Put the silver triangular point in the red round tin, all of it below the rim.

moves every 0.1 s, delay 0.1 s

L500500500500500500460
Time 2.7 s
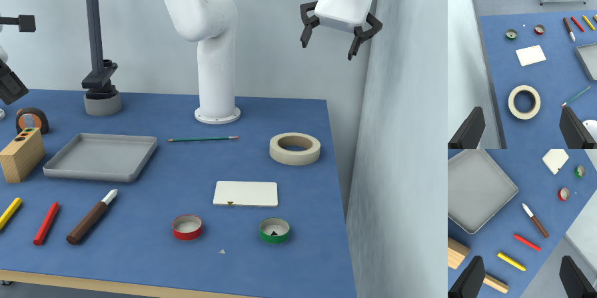C528 R412563416550587495554465423089e336473506 L553556459460574447411483543089e483475527

L498502496500499500460
L494504491501498500460
L486509481502495500460
L480513471503492499460
L474519464504491499460
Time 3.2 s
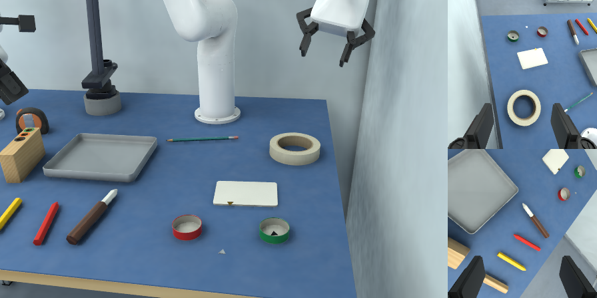C528 R412563416550587495554465423089e336473506 L548560451463576446409482536063e480475528

L472519460504490499460
L470520459504489499463
L470520458504488499500
L470521458504488499500
L471521459504489499500
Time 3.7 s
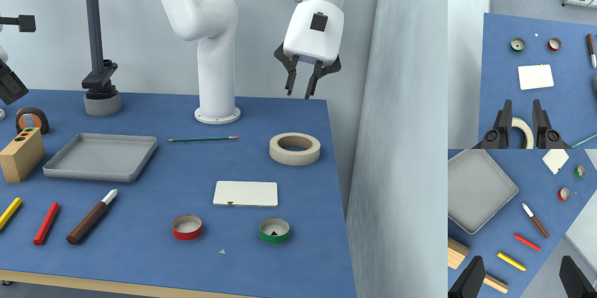C528 R412563416550587495554465423089e336473506 L533570430474580447403480517018e480476528

L470521458504489499500
L470520458504488498500
L470520458504489498500
L470521458504489499500
L471522458504489499500
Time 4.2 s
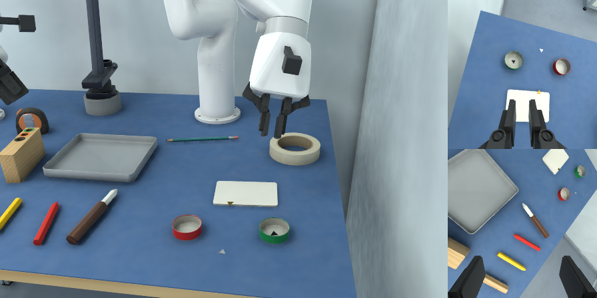C528 R412563416550587495554465423089e336473506 L518581409485585450402481497017e489473514

L471523459504489499500
L472523460504489499500
L473523462503489499500
L475523464502490499500
L476528467503491499500
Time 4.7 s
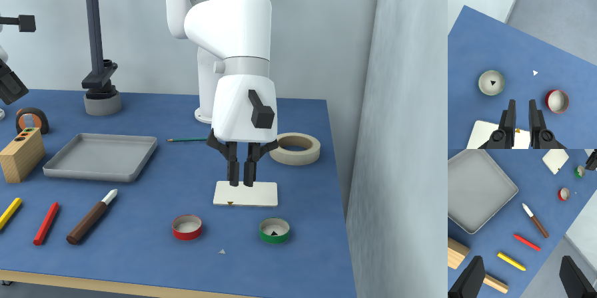C528 R412563416550587495554465423089e336473506 L505593389496589455404483476017e499476491

L479527472503492499500
L485522480502494499500
L493513487500496499500
L497506494
L498502499500499500500
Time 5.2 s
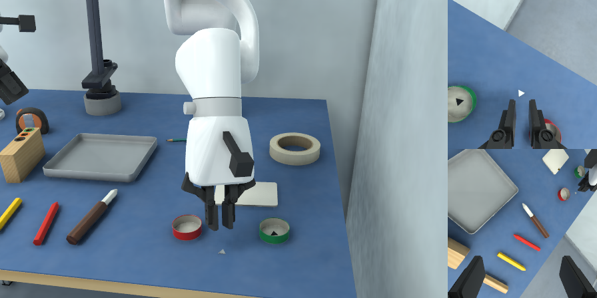C528 R412563416550587495554465423089e336473506 L498602380501591458407485467017e494482478

L501500500
hold
L499501499501501500500
L501503498504500500500
L501504496508500500500e493503494
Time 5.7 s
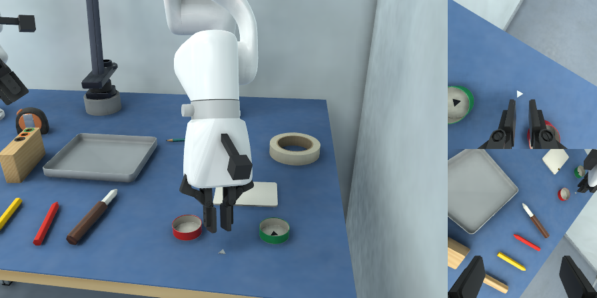C528 R412563416550587495554465423089e336473506 L498603379501591460407486466017e493482477

L500506494513500501500
L501506493516500501500
L503508494518500500500
L501508494517501500500
L501509495517500500500
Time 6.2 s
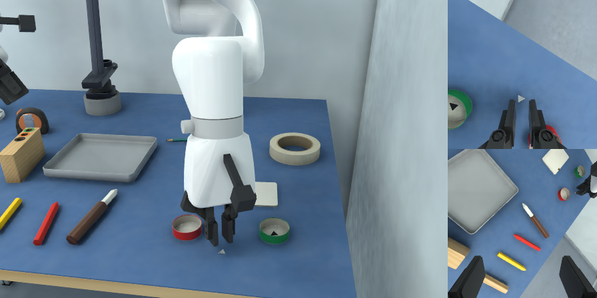C528 R412563416550587495554465423089e336473506 L498606376500599486407495464017e491487470

L501509497514500500500
L500508498509500500500
L500507499504500500500
L500506499
L500505500
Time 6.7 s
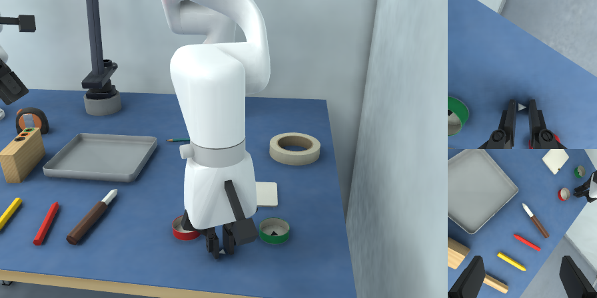C528 R412563416550587495554465423089e336473506 L498611375500600500407500464017e490493464

hold
hold
L497503499
L494502498500498500500
L491502496500492500500
L490502495500485500500
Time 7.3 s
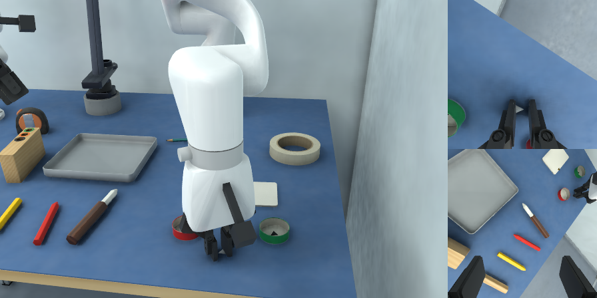C528 R412563416550587495554465423089e336473506 L497611374500600500409500459016e490493463

L491502494500481500500
L492502493500481500500
L493502493500481500500
L493502492500481500500
L494502492500481500500
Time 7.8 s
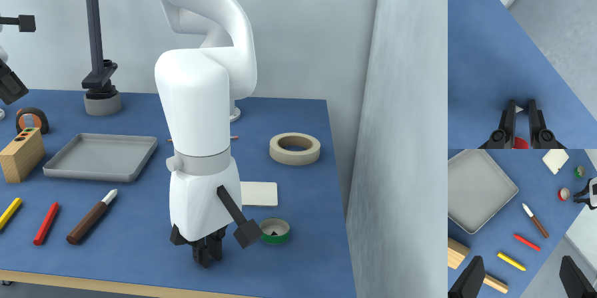C528 R412563416550587495554465423089e336473506 L493610371500600500427500431017e486495461

L495502492500481500500
L496502492500481500500
L496502491500481500500
L497502490500481500500
L498502490500481500500
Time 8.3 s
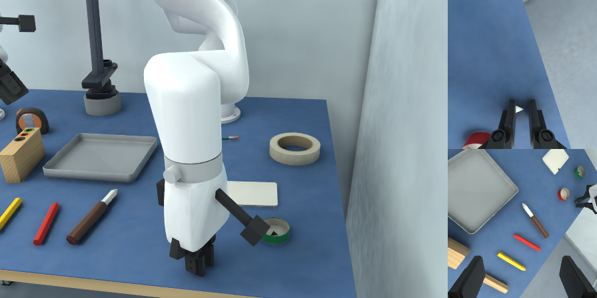C528 R412563416550587495554465423089e336473506 L490610366500600500455500411017e483499459

L499502490500481500500
L499502490500482500500
L500503490500485500500
L500503490500489500500
L499503492500494500500
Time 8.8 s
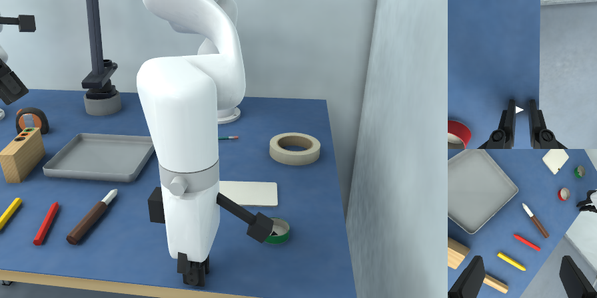C528 R412563416550587495554465423089e336473506 L490610361500600500482500402017e481503456

L499503494
hold
L500502498499500500500
hold
hold
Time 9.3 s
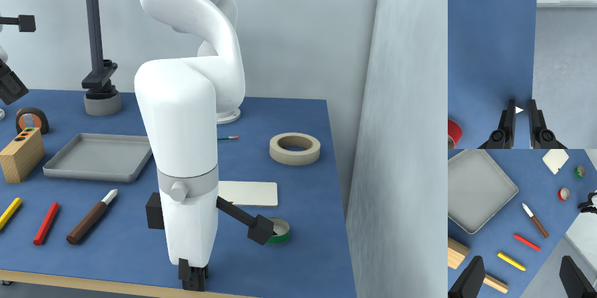C528 R412563416550587495554465423089e336473506 L489611359500600500485500401017e481504455

hold
L499502497500500500495
L498502494
L498502493499501500497
L498502495
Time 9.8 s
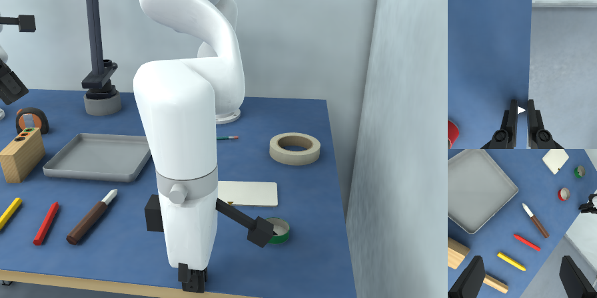C528 R412563416550587495554465423089e336473506 L489611358500600500485500401013e481506454

L499502497501500500500
L499502500503500500500
L499502500507500499500
L498503499512500498500
L498503498515500498500
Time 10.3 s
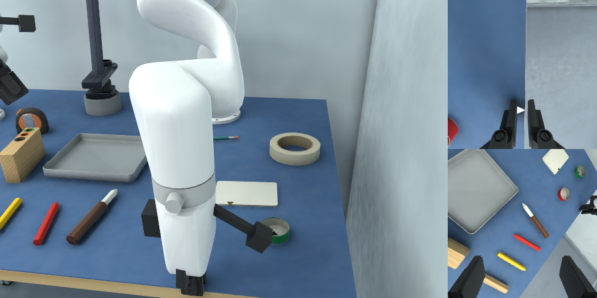C528 R412563416550587495554465423089e336473506 L489611357502599510485510402014e481512450

L499503497515500498500
L499503497513500498500
L499503498511501498500
L500503500507501499500
hold
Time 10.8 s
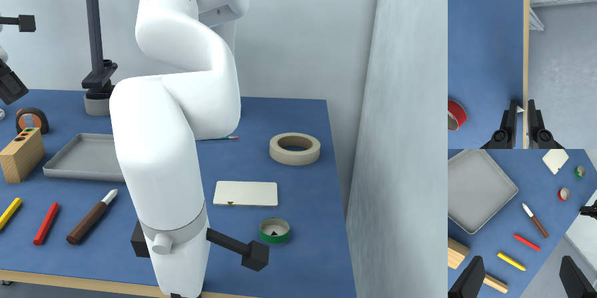C528 R412563416550587495554465423089e336473506 L488611356505595531485532406013e487535441

L500502500
hold
hold
L500502500500500500486
hold
hold
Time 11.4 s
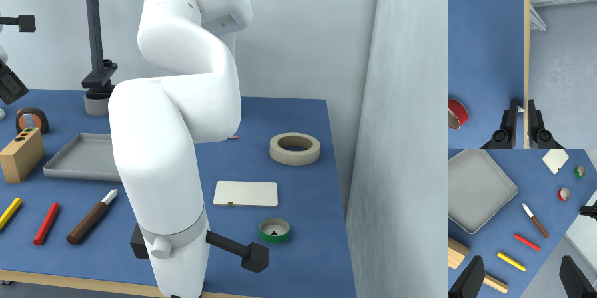C528 R412563416550587495554465423089e336473506 L488611356505595532485532406014e487536441

hold
hold
hold
hold
hold
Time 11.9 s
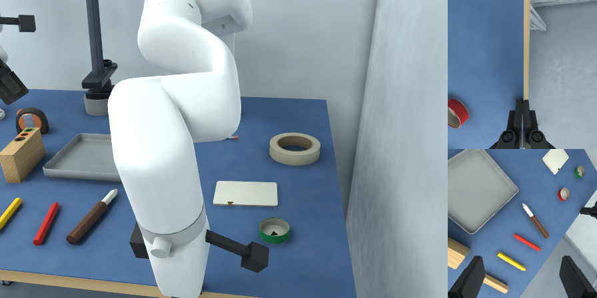C528 R412563416550587495554465423089e336473506 L488611356505595531485532406001e487537441

hold
L500502501
L500501501
L500500501500500500500
L500499501
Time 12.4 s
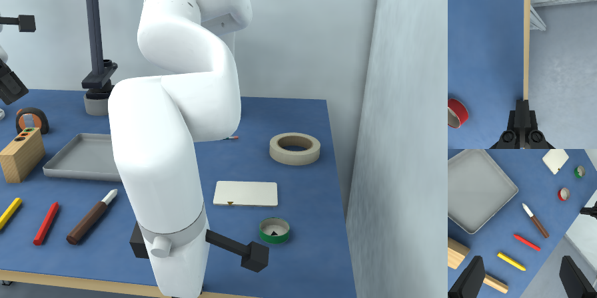C528 R412563416550587495554465423089e336473506 L488611356505595531485532406000e487536441

hold
L500497500
L500493500499500500500
L501488500497500501500
L500478501492500501500
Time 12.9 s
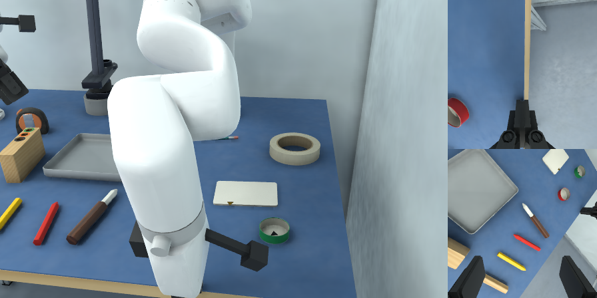C528 R412563416550587495554465423089e336473506 L488610356505595531485531406000e486531442

L500474506487500501500
L497475516482500502500
L498479527480500502500
L497489535480500502500
L495495538480501502500
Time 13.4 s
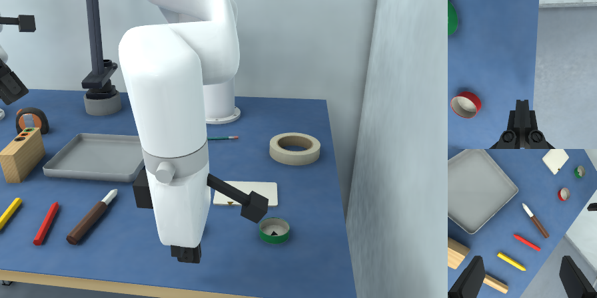C528 R412563416550587495554465423089e336473506 L487599364501600505485505401000e480495463

L495500539480500502500
L495501538480500502500
L495504537481500502500
L495508534483500502500
L496508526487500502500
